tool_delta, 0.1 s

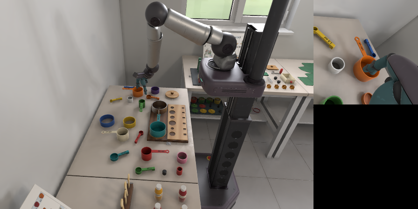R -90 728 1168, 1 100 -1, -55 1 84, 87, tips 15 -5 124, 24 95 127, 6 99 125, -10 40 66, -21 39 59. Base. Camera 845, 1 59 81, 100 -2 0

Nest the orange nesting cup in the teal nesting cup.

R482573517499501530499t500500500i500504498m500500500r500500501l500500500 B500500500
